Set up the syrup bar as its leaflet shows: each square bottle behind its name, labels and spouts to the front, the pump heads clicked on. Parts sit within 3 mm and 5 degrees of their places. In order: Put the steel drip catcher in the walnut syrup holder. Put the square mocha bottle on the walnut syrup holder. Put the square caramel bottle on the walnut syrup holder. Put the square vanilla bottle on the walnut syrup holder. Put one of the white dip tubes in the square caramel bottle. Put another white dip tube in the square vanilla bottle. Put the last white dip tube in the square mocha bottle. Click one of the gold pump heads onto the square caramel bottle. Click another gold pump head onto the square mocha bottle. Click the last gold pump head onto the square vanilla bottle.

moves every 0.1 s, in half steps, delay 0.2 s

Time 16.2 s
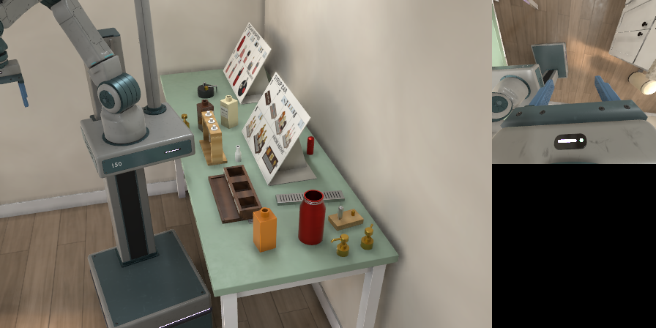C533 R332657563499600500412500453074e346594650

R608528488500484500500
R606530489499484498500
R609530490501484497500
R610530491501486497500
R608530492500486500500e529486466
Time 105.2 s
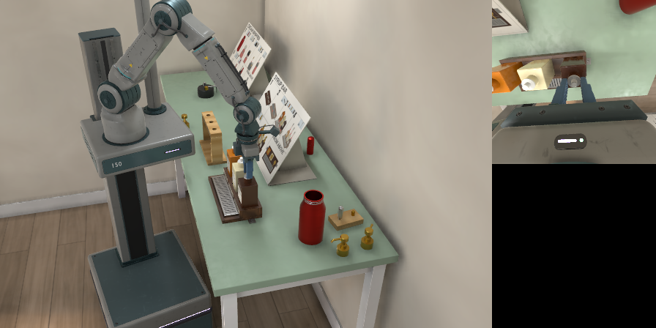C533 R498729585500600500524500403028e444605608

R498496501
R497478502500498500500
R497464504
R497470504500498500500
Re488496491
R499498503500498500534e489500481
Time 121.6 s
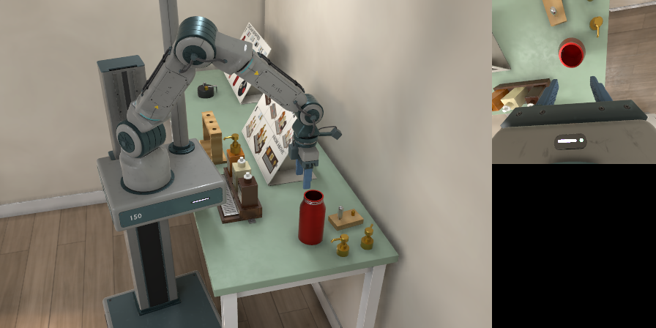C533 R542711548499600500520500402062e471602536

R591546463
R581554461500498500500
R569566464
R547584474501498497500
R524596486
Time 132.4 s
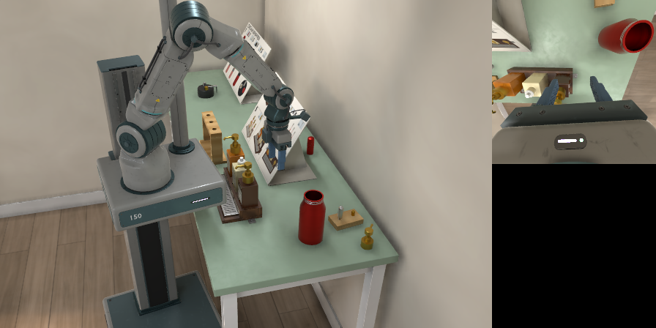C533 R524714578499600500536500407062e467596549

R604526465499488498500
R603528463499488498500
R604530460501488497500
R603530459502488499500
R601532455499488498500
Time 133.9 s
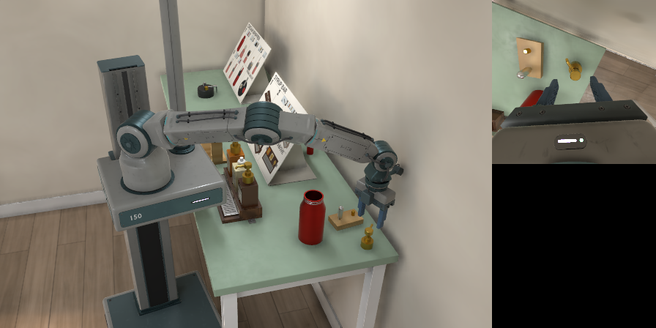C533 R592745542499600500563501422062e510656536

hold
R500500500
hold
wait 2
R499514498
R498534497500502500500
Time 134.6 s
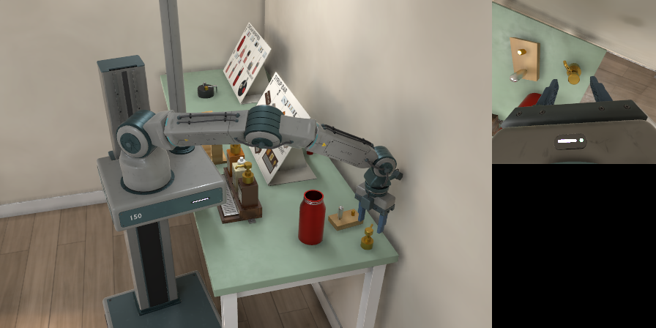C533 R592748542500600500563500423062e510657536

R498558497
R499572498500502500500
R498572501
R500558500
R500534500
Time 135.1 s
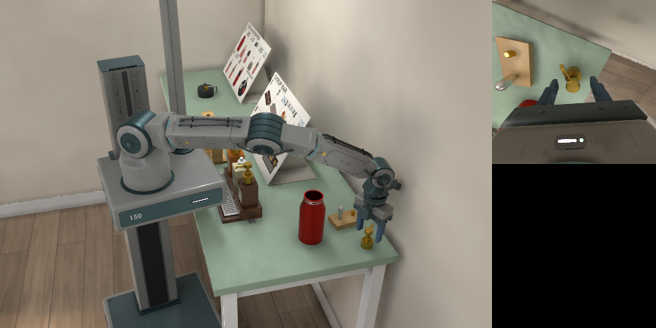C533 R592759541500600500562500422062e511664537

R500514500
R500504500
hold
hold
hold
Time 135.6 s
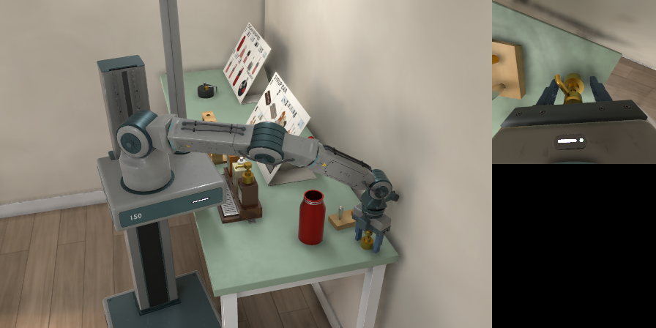C533 R592767541500600500562500422062e512670538

R500498500500500500460
R500498500500500500460
R500500500500500500460
R498500501500500500490
R498490501500498500490e498496492
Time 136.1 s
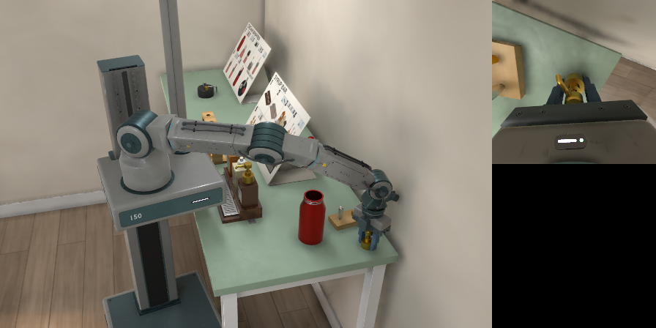C533 R592767541500600500562500422037e512671538

R500472500500496500490
R497452502500488500500
R491438508500476500500
R481434520500466500500
R472438532500462500500
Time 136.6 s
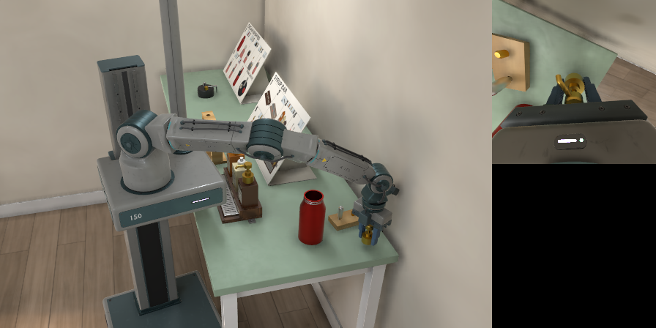C533 R591760542500600500567500426037e512667536

R463448541500462500500
R457458547501462502500
R452466550501462502500
R449470549500464500500
R447472548500464500500
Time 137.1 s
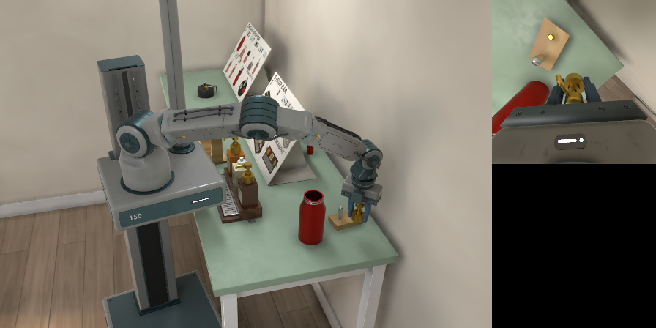C533 R583747552500600500588500453037e507649534

R444474547501462502500
R442476544501462502500
R441474542500464500500e476460495
R441474542498464501500
R441476542501462502500
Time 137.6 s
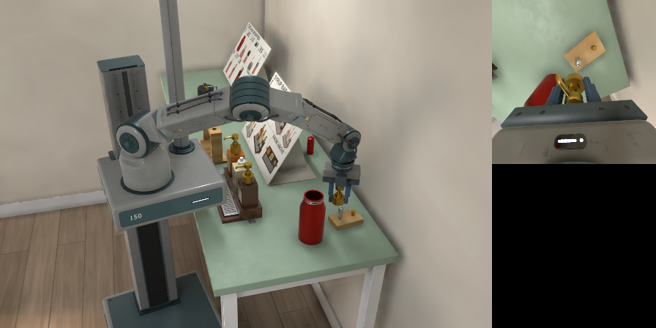C533 R568740564500600500599500486037e501635534

R441478542501462502500
R440476540500464500500
R438476541500464500500
R438478541500462500500
R437478540501462502500
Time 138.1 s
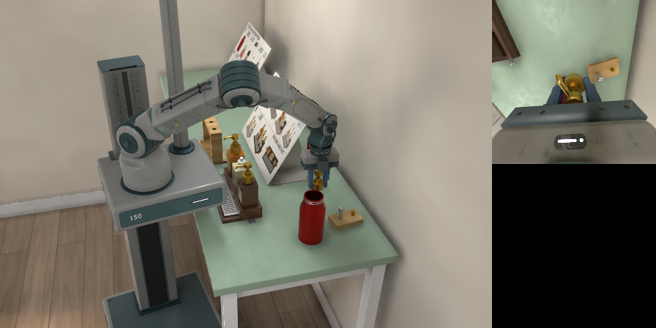C533 R553733575500600499598500519037e494625534

R436476538499462503500
R436478538498464501500
R436478538500464500500
R437478540501462502500
R436480538501462502500
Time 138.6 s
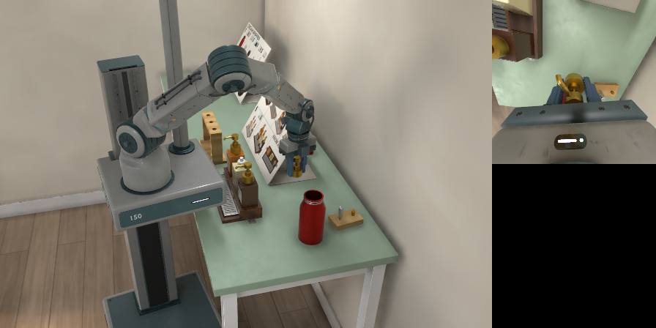C533 R536728586500600499586500552037e488617536

R434480534501462502500
R434480534500462500500e482480501
R433480533500464500500
R433482533501464502500
R432482531499462503500
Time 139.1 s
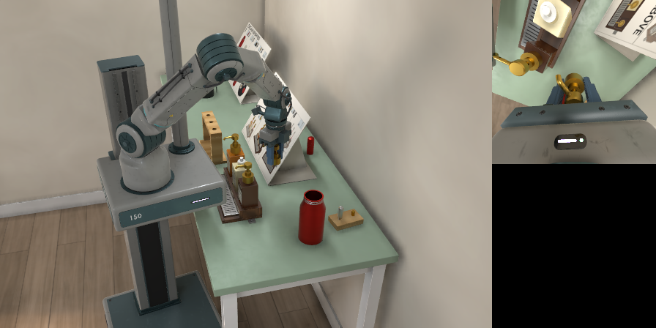C533 R519722596500600499562500578037e482610537

R432482531498462501500
R431488532500464500500
R431494532501464502500
R439508527501466502500
R456524520501474502500
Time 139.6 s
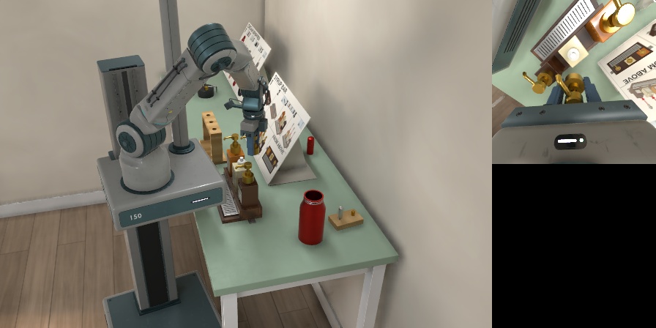C533 R501718604500600499533501594037e478605540

R475530512501486502500
R491520505500494500500
R498508501
hold
hold
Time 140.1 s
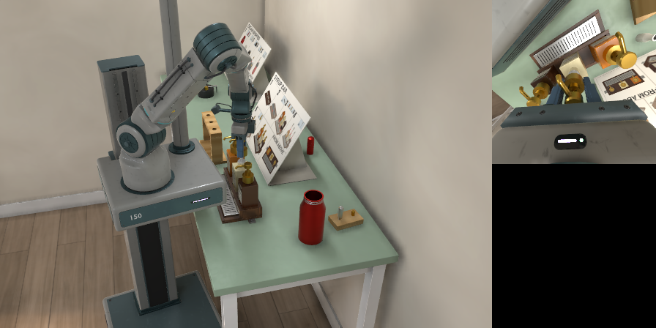C533 R493723608500600499517501599037e481606544

hold
R499508498
R497518499500502500500
R498524501
R498524501
R500524500
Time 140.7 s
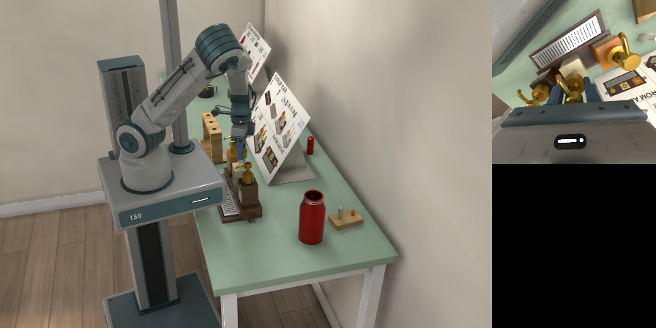C533 R493726608500600499518501598037e482607545

R500522500
R500522500
R499522498
R500522500
R500522500
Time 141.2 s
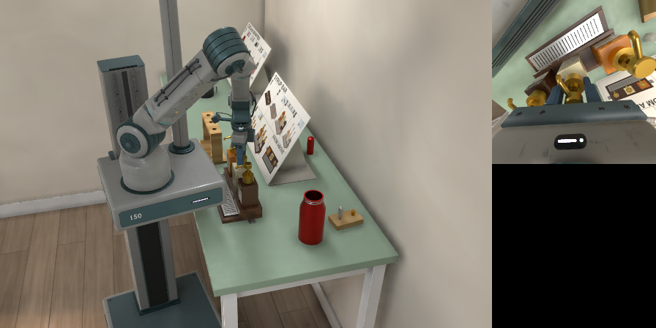C533 R493732608499600499518501598037e486610548

R500518500
hold
R500502500
R500494500
R500486500
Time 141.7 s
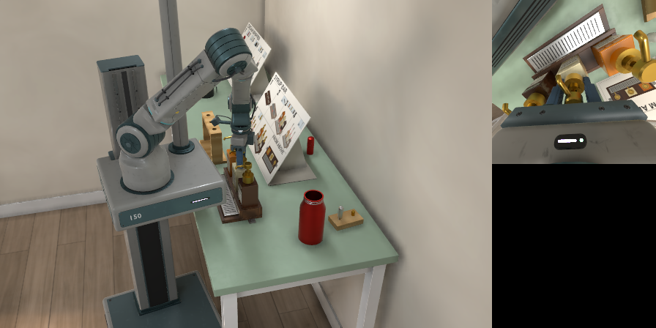C533 R493734608500600499518501598037e487611549

R500478500
R500480500
R500486500
hold
R500494500
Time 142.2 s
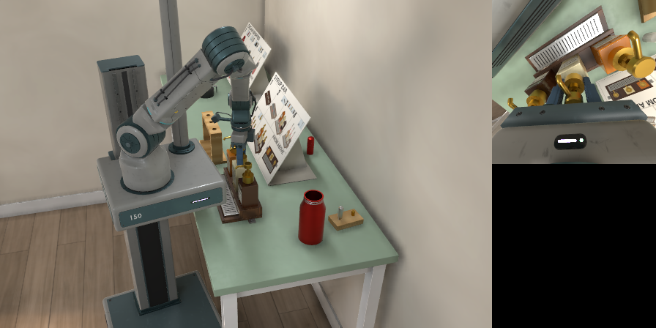C533 R493731608500600499518501598037e486609548

hold
R500496500
R500498500
R500506500
R500514500
R498514501
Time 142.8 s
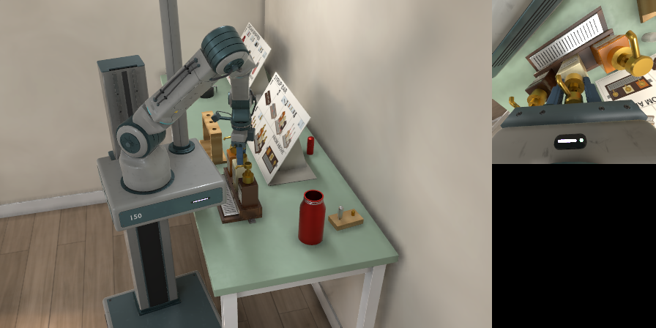C533 R493730608500600499518501598037e485609548

R499510498500500500519
R499504498
hold
hold
R500498500
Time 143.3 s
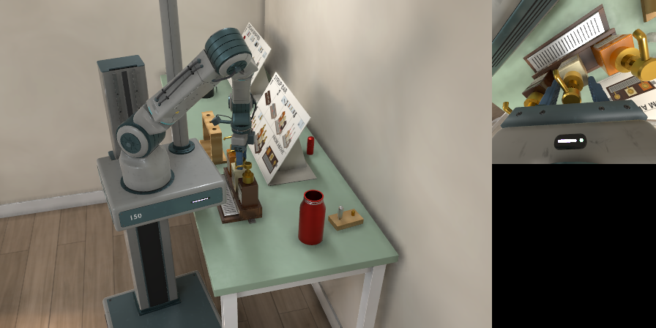C533 R493733608500600499518501598056e487610549

R498484501
R498466501
R500440500
R500420500
R499408498e444468461
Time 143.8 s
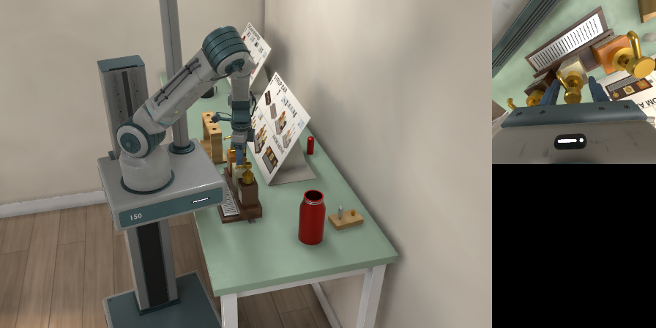C533 R493730608500600499518501598056e485609548

R500406500
R500408500
R500414500
R498430501
R500452500
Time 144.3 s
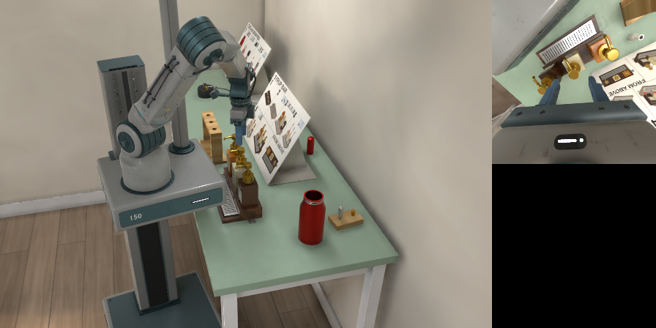C533 R493707608500600499518501598056e470600539

R500476500
hold
hold
hold
hold
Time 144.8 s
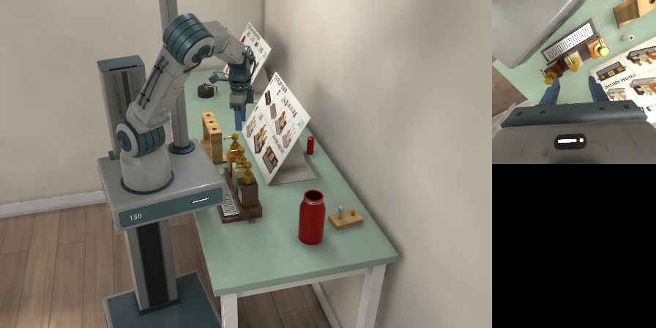C533 R493696608500600499518501598056e464598536

hold
hold
hold
hold
hold
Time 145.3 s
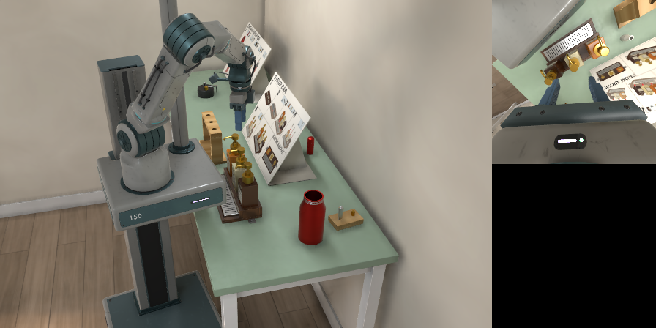C533 R493696608500600499518501598056e464598536

hold
hold
hold
hold
hold
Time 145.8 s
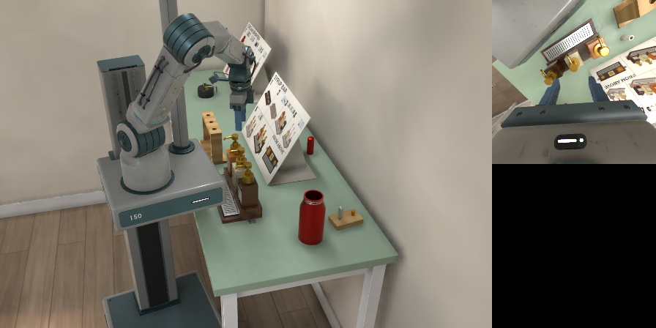C533 R493696608500600499518501598056e464598536

done
